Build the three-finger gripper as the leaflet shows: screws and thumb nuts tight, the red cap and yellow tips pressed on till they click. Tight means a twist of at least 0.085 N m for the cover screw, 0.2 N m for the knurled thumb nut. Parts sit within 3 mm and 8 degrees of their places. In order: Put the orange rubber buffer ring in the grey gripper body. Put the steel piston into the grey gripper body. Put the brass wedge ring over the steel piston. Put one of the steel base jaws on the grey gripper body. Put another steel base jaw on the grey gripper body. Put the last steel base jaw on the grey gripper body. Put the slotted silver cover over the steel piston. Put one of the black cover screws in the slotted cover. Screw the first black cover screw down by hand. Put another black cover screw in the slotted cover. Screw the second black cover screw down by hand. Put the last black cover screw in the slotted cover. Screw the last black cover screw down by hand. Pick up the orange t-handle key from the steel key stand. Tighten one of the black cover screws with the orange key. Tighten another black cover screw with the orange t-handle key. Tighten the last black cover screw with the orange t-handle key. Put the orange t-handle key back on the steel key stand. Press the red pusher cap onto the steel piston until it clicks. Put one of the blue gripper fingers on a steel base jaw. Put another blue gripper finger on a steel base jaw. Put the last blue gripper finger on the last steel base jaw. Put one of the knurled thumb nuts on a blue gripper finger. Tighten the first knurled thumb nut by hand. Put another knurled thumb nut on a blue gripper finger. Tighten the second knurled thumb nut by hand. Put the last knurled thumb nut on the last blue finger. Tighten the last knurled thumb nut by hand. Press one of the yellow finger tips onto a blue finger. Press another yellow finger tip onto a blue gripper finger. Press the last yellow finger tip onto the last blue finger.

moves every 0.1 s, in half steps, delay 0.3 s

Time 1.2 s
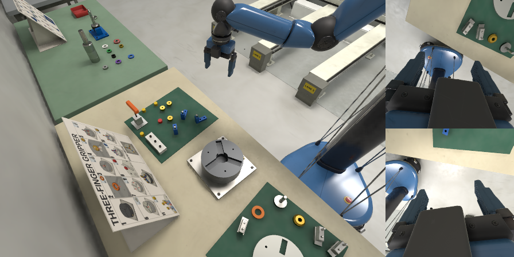C555 R523636422500600500416500554094e599589402 L623636268500600500416500554094e693587307

hold
B501498498
B505493494
B511485489
B516477483
B520471477
B524465473
B528460469
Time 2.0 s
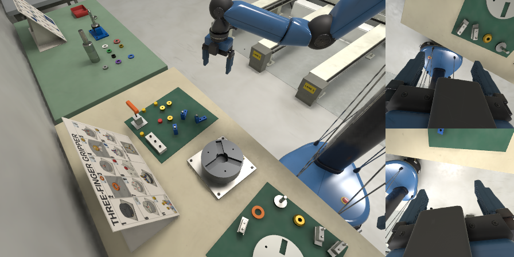C555 R520635426499600500417499556094e596589404 L616635270499600500417499556094e687587307

B530456466
B532453464
B533451463
B533451462
B532452462
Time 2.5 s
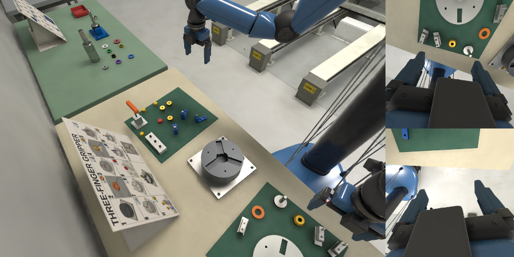C555 R499636447500600500424500565094e575589415 L577636281500600500424500565094e655587309

B531454464
B529457467
B527461470
B524466473
B519472478
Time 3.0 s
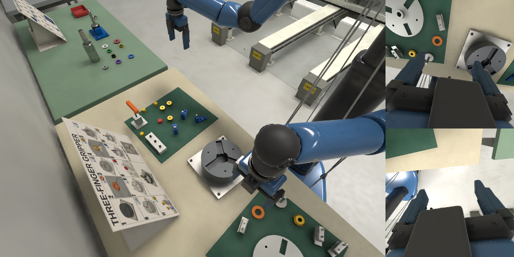C555 R478636476500600500434500575094e549589434 L532636301500600500434500575094e613587317

B515479483
B510486489
B505493495
hold
hold
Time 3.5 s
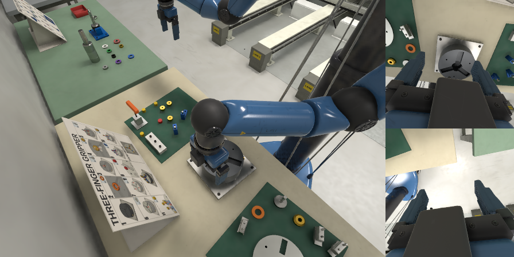C555 R468637495500600500441500581094e534589448 L506636316500600500441500581094e587587326

hold
L500500500
hold
hold
hold
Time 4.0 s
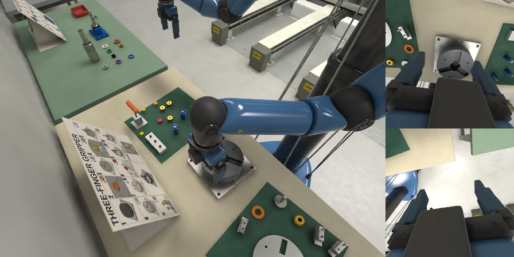C555 R469635496500600500441500581094e532589450 L506635316500600500441500581094e584587327

hold
hold
L520514490
L538532482500500500467
L554546475
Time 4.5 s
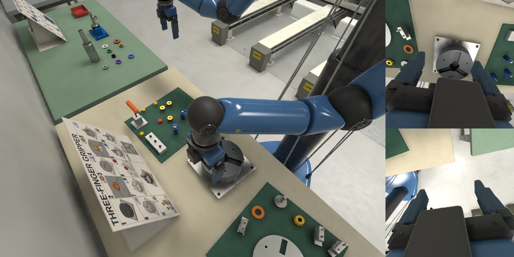C555 R468636496500600500441500581094e532589450 L505636316500600500441500581094e584587327

L566554469
L573562467
L576564466
L576562466
L576562466
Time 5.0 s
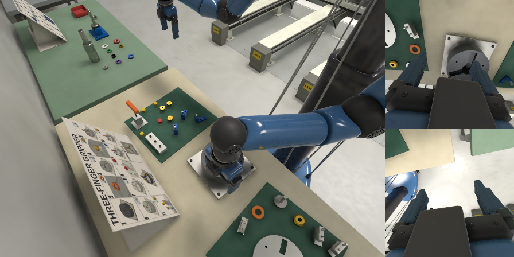C555 R468636496500600500441500581094e532589450 L519647310500600500441500581081e595594326

L576564466
L574564465
L569562467
L561562473
L538554484
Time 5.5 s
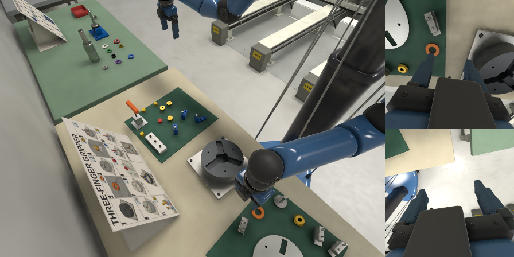C555 R468636496500600500441500581094e532589450 L540665300500600500441500581061e614601326

L515544493
L505530498
L500518500
L500508500
hold
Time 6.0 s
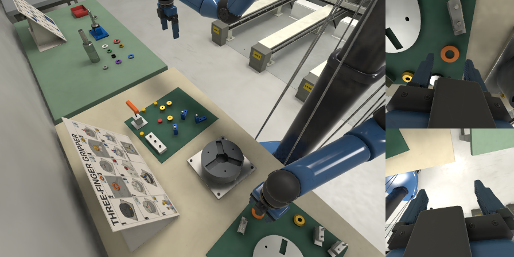C555 R468636496500600500441500581094e532589450 L551680295500600500441500581061e622602327

hold
hold
L499518502
L497534501
L498526499
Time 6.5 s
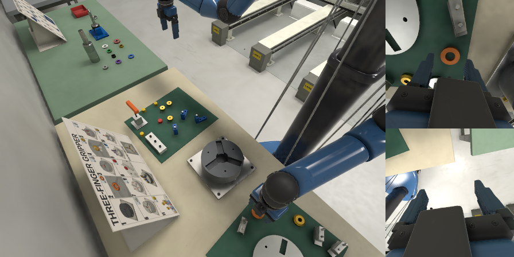C555 R468636496500600500441500581094e532589450 L551681295500600500441500581061e621602327

L498512499
L500506500
L500504500
hold
hold
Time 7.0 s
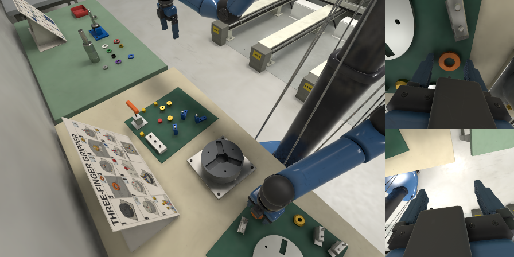C555 R468636496500600500441500581094e532589450 L550687295500600500441500581061e619602326

L500500500500500500478
hold
hold
hold
hold
hold
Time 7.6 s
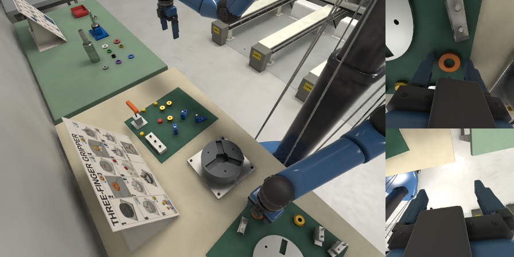C555 R468636496500600500441500581094e532589450 L550687295500600500441500581053e619602326

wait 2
L499478502
L498456506
L488442521
L475436540
L464448559
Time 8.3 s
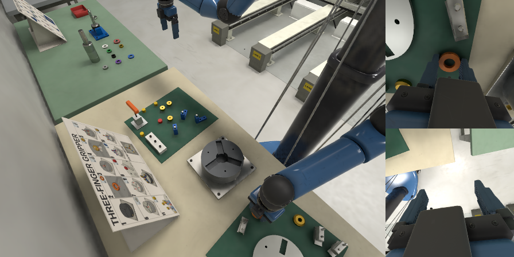C555 R468636496500600500441500581094e532589450 L550686295500600500441500581042e620602326

L454464575
L449472582
L447474583
L449476584
L449474582
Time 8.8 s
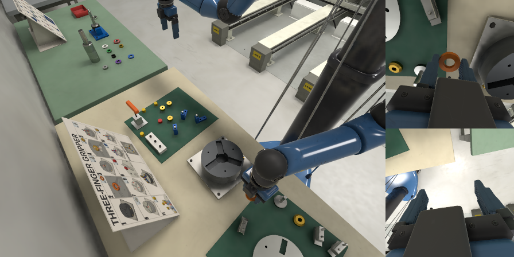C555 R468636496500600500441500581094e532589450 L543671308500600499441500581042e619602329

L449476582
L451480578
L463498563
L474518542
L486524521
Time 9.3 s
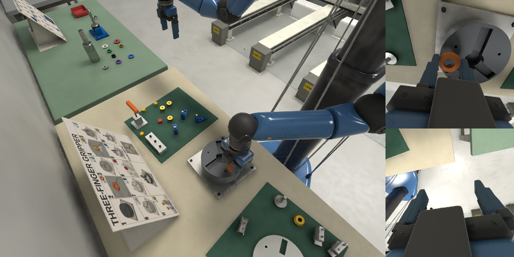C555 R468636496500600500441500581094e532589450 L528665331500600499441501581042e608599333

L496518505
L503512499
L501506498
L500502500
hold
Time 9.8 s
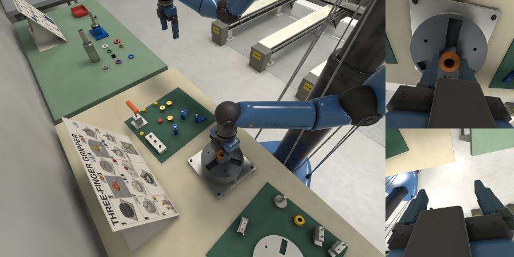C555 R468636496500600500441500581094e532589450 L522668342500600500441500581042e601596336

L500502500
hold
hold
L500498500
hold
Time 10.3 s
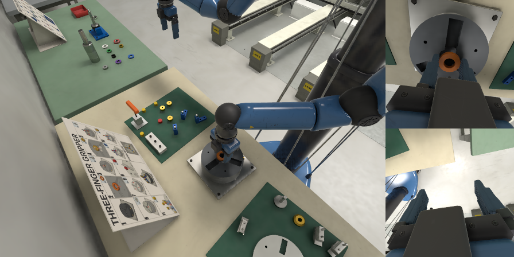C555 R468636496500600500441500581094e532589450 L522669341500600500441500581042e601596336

hold
L501504498
L501510498
L501510498
L500508500
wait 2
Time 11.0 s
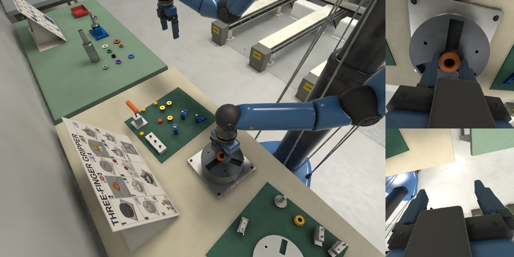C555 R468636496500600500441500581094e532589450 L522670341500600500441500581042e600596336

hold
L501500498500500500510
hold
hold
hold
hold
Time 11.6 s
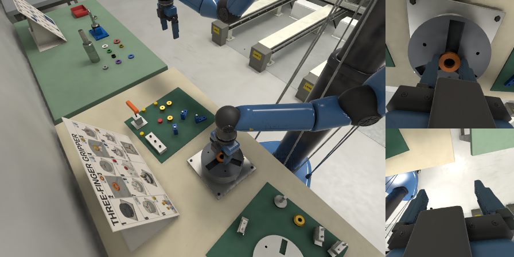C555 R468636496500600500441500581094e532589450 L522671341500600500441500581042e600596336

hold
L502486501
L503466499
L517456487
L543456469
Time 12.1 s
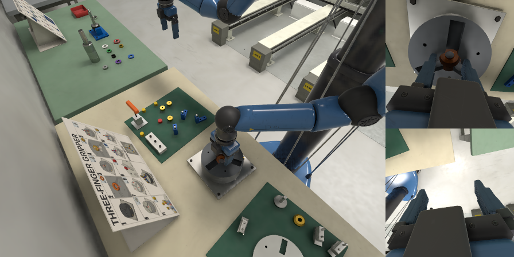C555 R468636496500600500441500581094e532589450 L522670341500600500441500581052e601596336

L563468455500500500478
L575488446
L580502442
L581504440
L580504442
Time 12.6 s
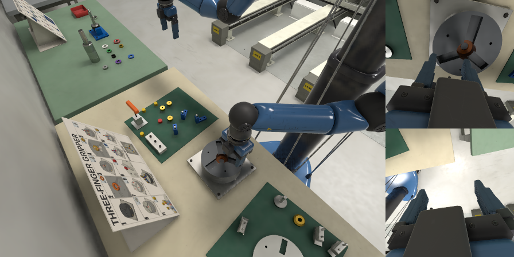C555 R468636496500600500441500581094e532589450 L534661332499600500441500581052e615601333

L580504442
L580504442
L580502442
L577506445
L569514450
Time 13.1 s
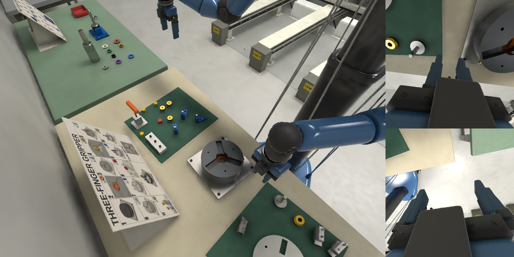C555 R468636496500600500441500581094e532589450 L554662317499600500441499581030e631603333

L552522461
L526530480
L509530493
L501522498
L500512500
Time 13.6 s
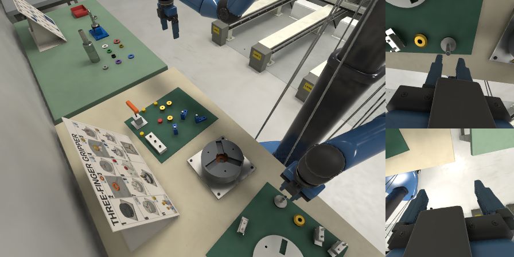C555 R468636496500600500441500581094e532589450 L572666304499600500441499581030e645603338

hold
hold
L500500500
hold
L498510499
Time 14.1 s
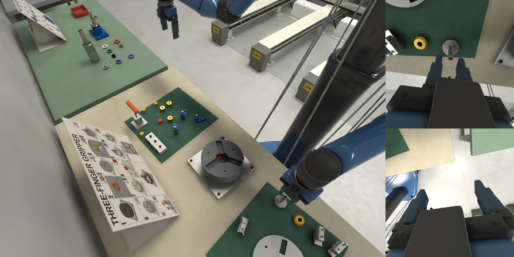C555 R468636496500600500441500581094e532589450 L572670304500600500441500581030e645603338

L494526498501500498500
L494536498
L498534499
L500524500
L500512500
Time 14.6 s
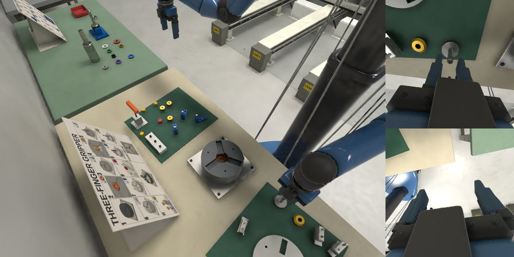C555 R468636496500600500441500581094e532589450 L572674304501600500441500581030e644603337

L502506501
L502504501
hold
hold
L500500500500500500479
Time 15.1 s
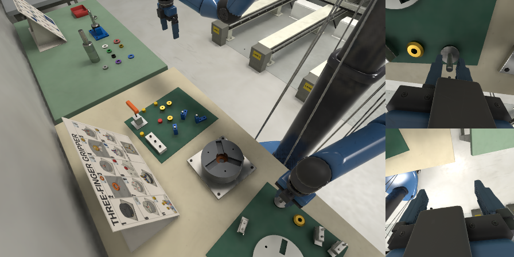C555 R468636496500600500441500581094e532589450 L572679304501600500441500581030e642603336

hold
L500500500
hold
hold
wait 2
L500500500500500500497
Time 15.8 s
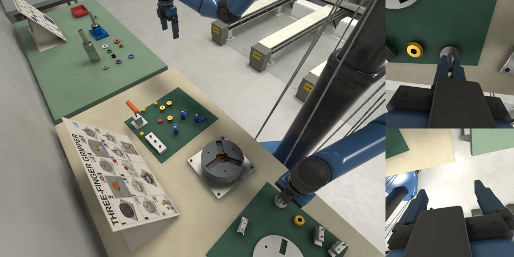C555 R468636496500600500441500581094e532589450 L572679304501600500441500581011e642603336

L500500500500500500497
L500500500500500500497
L500500500500500500497
L500500500500500500497
L500500500500500500497
L500500500500500500497
L500500500500500500497
L500500500500500500497
L500496500500500500497
L500478500500500500497
L494454504500500500497
L476438519500500500497
L456432533500500500497
L434444547500500500497
L420460558500500500497
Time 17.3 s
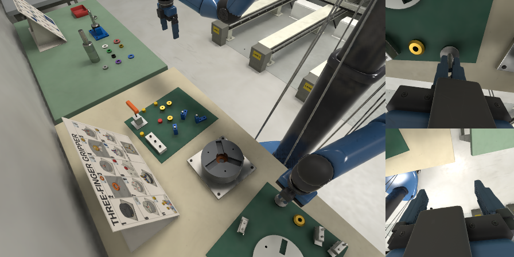C555 R468636496500600500441500581094e532589450 L571674304501600500441500581011e643603337

L416468563500500500497
L416472563502500501497
L416472563502500501497
L416470563499500502497
L416470563499500502497
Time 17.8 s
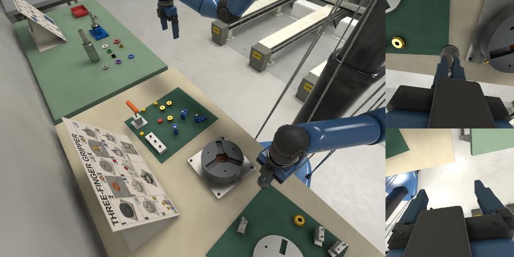C555 R468636496500600500441500581094e532589450 L553660318501600499441501581011e631603333

L419474560502500501497
L428486553502500501497
L443502541502500501504
L468516523
L491522507499500502500
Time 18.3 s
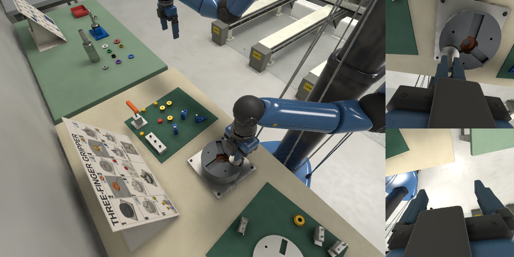C555 R468636496500600500441500581094e532589450 L530653335500600500441501581011e610600334

L502516501
L503508499
hold
L500502500
hold
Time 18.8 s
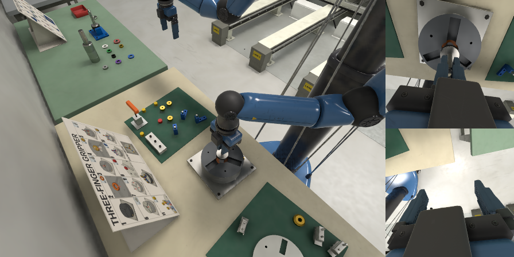C555 R468636496500600500441500581094e532589450 L522657341500600500441500581011e602597336

hold
hold
hold
L502510501501500498500
L504520501
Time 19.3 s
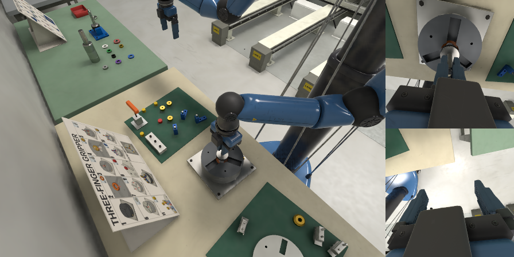C555 R468636496500600500441500581094e532589450 L522658341500600500441500581011e602597336

L502518501
L500512500
L500510500
L502512501
L502518501
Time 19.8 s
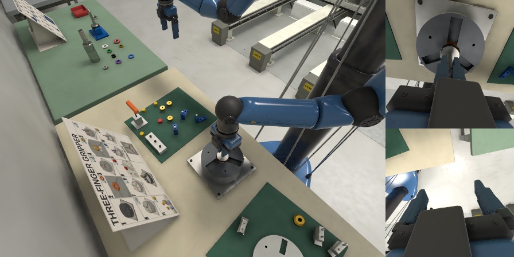C555 R468636496500600500441500581094e532589450 L522662341501600500441501581011e602597336

L500522500
L500522500
L500518500
L500510500
hold
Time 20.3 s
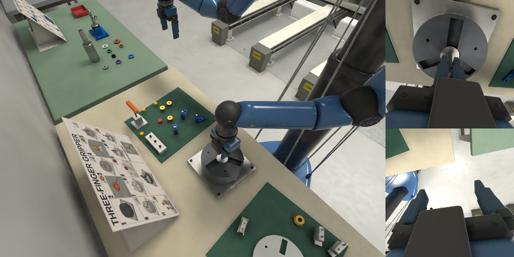C555 R468636496500600500441500581094e532589450 L522667341501600500441501581011e601597336

hold
L502500501500500500514
L502500501500500500511
hold
hold
hold
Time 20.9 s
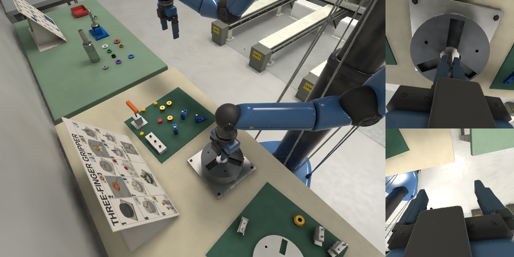C555 R468636496500600500441500581094e532589450 L522669341501600500441500581011e600596336

hold
L501486498
L501464498
L510448491
L530440477
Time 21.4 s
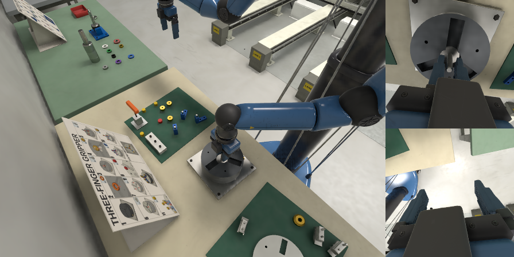C555 R468636496500600500441500581094e532589450 L522669341501600500441500581022e601596336

L549456458501500498534
L566490445
L575514438500500500500
L576522436
L575524438
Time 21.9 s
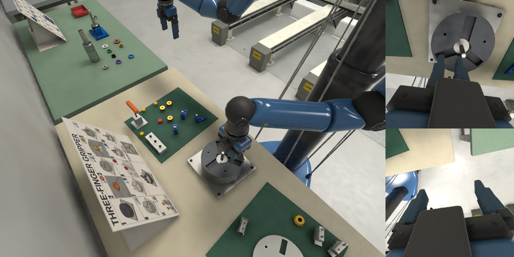C555 R468636496500600500441500581094e532589450 L530656334501600500441500581022e608599334

L575524440
L574524437
L574524437
L575524438
L574524437
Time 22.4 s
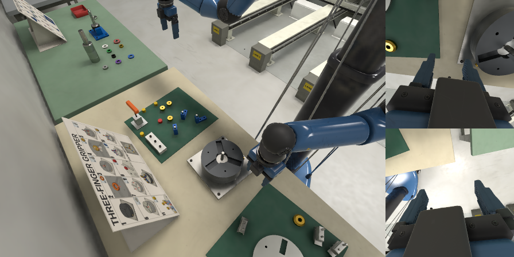C555 R468636496500600500441500581094e532589450 L551663317500600501441500581056e627603332

L574524437
L574524437
L572528443
L563532448
L546534459
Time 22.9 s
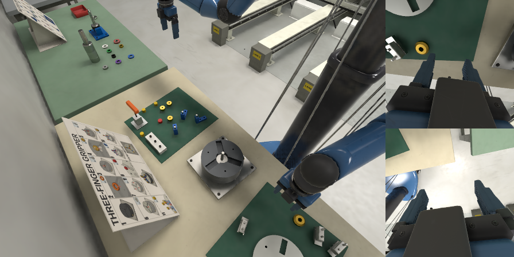C555 R468636496500600500441500581094e532589450 L574670298500600501441500581056e642603337

L525536477
L507532492
L501522498
L500512500
L500504500
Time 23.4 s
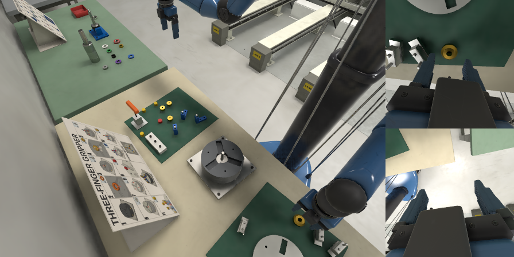C555 R468636496500600500441500581094e532589450 L584679289501600501441500581056e643603340

hold
hold
L499516497499498502500
L498532495
L497528497499500502500
L498514499
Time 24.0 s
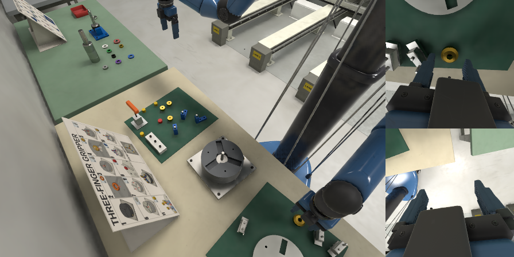C555 R468636496500600500441500581094e532589450 L584681289501600500441500581056e642603339

L500508500
hold
hold
L500500500500500500477
hold
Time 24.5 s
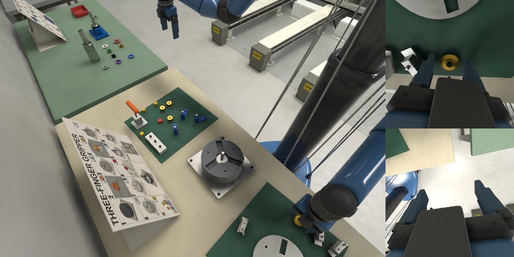C555 R468636496500600500441500581094e532589450 L583687288499600500441500581056e641603338

L500500500
hold
hold
hold
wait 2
L497478503
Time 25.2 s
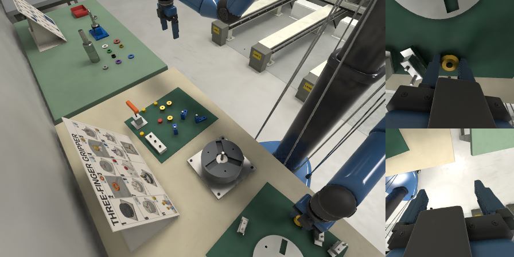C555 R468636496500600500441500581094e532589450 L584687288499600500441500581037e641603338

L490458509
L469456527
L446458544
L431460556
L427464561
L426466563
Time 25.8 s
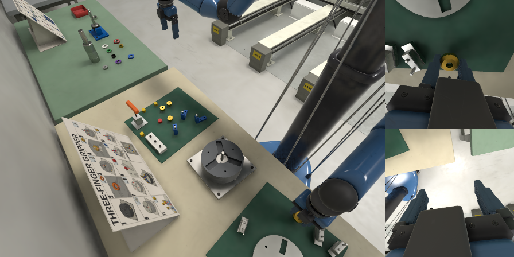C555 R468636496500600500441500581094e532589450 L580680291500600499441500581037e643603339

L425466562
L425466562
L424466564
L424464564
L426464563
